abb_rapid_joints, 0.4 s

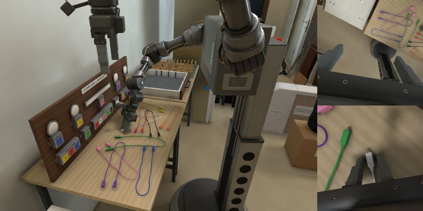R joints 67 17 -112 79 -33 -24 105, 568 -79 836, 34 26 -90, 60 -80 0, 29. L joints -26 147 36 91 -83 49 126, 481 400 1400, 0 0 -100, 0 -100 0, 110. Torso joints 887. Base. Camera 339 948 1572, 2 -87 -49, -100 -2 0
T_ROB_R: MoveAbsJ [67.2,17.3,-111.5,78.7,-32.6,-24.5,105.4], vmax, fine, tool0;
T_ROB_R: g_MoveTo 29.4;
T_ROB_L: MoveAbsJ [-25.9,146.8,36.0,91.3,-83.0,48.7,125.6], vmax, fine, tool0;
T_ROB_L: g_MoveTo 110.0;
Set_torso [887.4];
Set_base [0.0,0.0,0.0];

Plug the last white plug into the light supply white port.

T_ROB_R: g_MoveTo 0.0;
Set_base [0.1,0.0,0.0];
